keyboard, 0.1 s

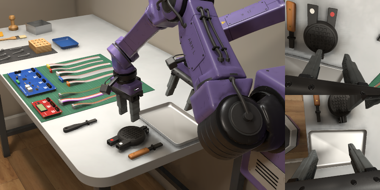R 120 551 1045, -26 96 8, -67 -24 70, 70. L -33 610 1055, 8 99 7, -66 0 75, 47. Camera 681, 1 46 89, 100 -2 0

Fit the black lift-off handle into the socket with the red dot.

R> a14 f9 w1 L> a26 f3 w2 k1 e1 j1
